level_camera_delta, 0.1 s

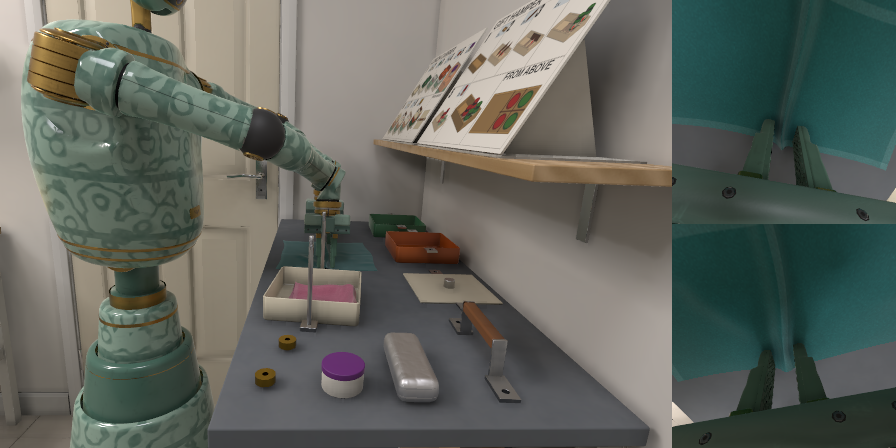R -12 320 976, 1 98 -19, 100 0 7, 21. L -25 322 1203, 0 100 0, -100 0 -7, 21. Base. Camera 335, 1 22 98, 100 -4 0

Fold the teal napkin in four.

R500503500500500500490 L500504500500500500491 B500500500
